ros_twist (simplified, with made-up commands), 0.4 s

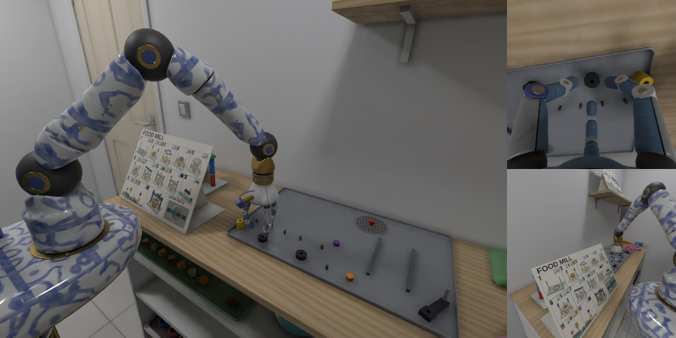R 434 -313 62, 0 -1 -100, 63 77 0, 45, tips 0 -31 147, 27 16 147, -26 15 147. Base. Camera -93 -647 504, 76 53 -38, 57 -82 0

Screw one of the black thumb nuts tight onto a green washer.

twist: {linear: {x: 0.008, y: 0.001, z: -0.084}, angular: {x: 0.00, y: 0.00, z: 0.00}}
gripper: {position: 0.036}
thumb: {thumb_x: 0.000, thumb_y: 0.011, thumb_z: -0.003}
index: {index_x: -0.015, index_y: -0.010, index_z: -0.005}
middle: {middle_x: 0.015, middle_y: -0.010, middle_z: -0.005}
cmd_vel: {linear: {x: 0.000, y: 0.000}, angular: {z: 0.000}}
